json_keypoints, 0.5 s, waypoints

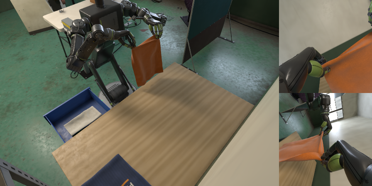R 496 -110 1238, 56 31 -77, -12 95 29, 0, tips 16 36 124, 22 51 126, 4 46 125, -13 47 122, -27 49 109. L 496 115 1198, 61 -24 -76, -78 0 -63, 0, tips 16 -36 125, 21 -52 126, 4 -51 126, -12 -47 122, -28 -49 109. Base. Camera 1214 -682 1849, -50 42 -76, 68 73 -5
{"right": {"points": [428.9, -146.9, 1330.4, 497.3, -119.0, 1235.3, 494.8, -100.1, 1241.2], "thumb": [15.6, 36.5, 123.7], "index": [22.2, 50.7, 125.8], "middle": [3.6, 46.3, 125.0], "ring": [-12.6, 47.2, 121.6], "little": [-27.2, 49.2, 108.8]}, "left": {"points": [423.1, 144.5, 1289.1, 488.3, 115.2, 1192.1, 504.0, 115.2, 1204.7], "thumb": [15.8, -36.5, 125.2], "index": [21.1, -52.2, 126.2], "middle": [4.3, -51.1, 126.1], "ring": [-12.3, -46.6, 121.9], "little": [-27.8, -48.7, 109.1]}, "base": [0.0, 0.0, 0.000]}

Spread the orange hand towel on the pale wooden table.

{"right": {"points": [402.0, -144.6, 1329.0, 470.5, -117.4, 1233.8, 468.0, -98.4, 1239.6], "thumb": [19.3, 67.6, 108.1], "index": [19.1, 30.1, 115.6], "middle": [4.7, 37.7, 120.1], "ring": [-12.6, 47.6, 121.8], "little": [-27.9, 49.5, 109.7]}, "left": {"points": [404.0, 138.9, 1300.5, 460.0, 112.4, 1197.2, 476.7, 112.3, 1208.2], "thumb": [19.8, -73.7, 106.5], "index": [18.9, -29.4, 116.1], "middle": [4.9, -40.3, 120.3], "ring": [-12.3, -46.5, 121.9], "little": [-27.7, -48.7, 109.1]}, "base": [0.1, 0.0, 0.000]}
